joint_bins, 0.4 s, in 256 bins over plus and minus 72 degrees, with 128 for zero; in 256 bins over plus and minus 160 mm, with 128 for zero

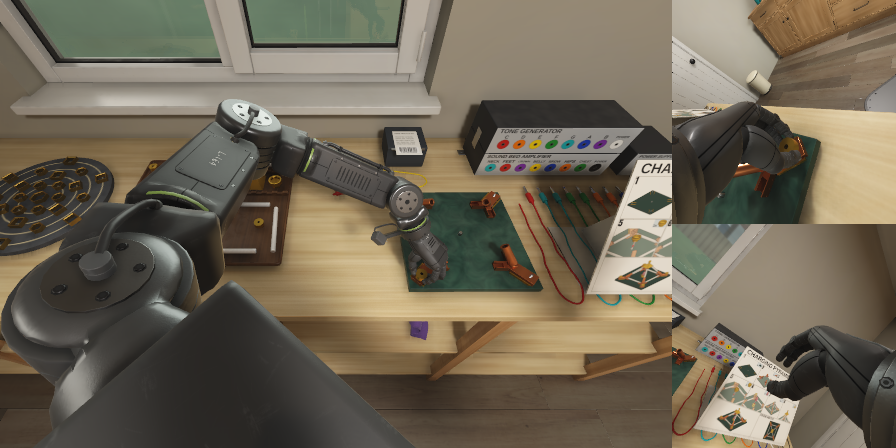R joints 86 92 -81 126 64 -19 30, 511 -289 371, 58 27 -76, 69 32 64, 28, tips 13 19 105, 20 59 105, 5 60 105, -8 34 55, -18 33 50. L joints 75 42 -107 92 110 -37 -56, 471 103 42, 0 0 -100, -3 100 0, 16, tips 17 -25 104, 21 -53 105, 4 -54 105, -9 -36 47, -18 -35 42. Torso joints 741. Base. Head 40 52. Camera 110 47 624, 47 40 -79, 64 -77 0

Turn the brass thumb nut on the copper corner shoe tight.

128 128 128 128 128 128 128 89 128 128 128 128 128 128 128 128 128 128 128 128 128 128 128 128 128 129 127 129 127 127 54 135 144 134 130 120 130 128 120 131 128 128 128 128 128 128 128 128 128 128 128 128
